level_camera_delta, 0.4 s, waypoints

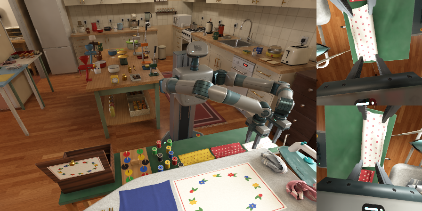R 555 796 777, 0 100 0, 28 0 -96, 48. L 704 797 826, 0 100 0, -28 0 96, 48. Base. Camera 1633, -2 54 84, 100 3 0

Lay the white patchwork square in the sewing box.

R496520514500499500500 L495519516500499501500 B500500500
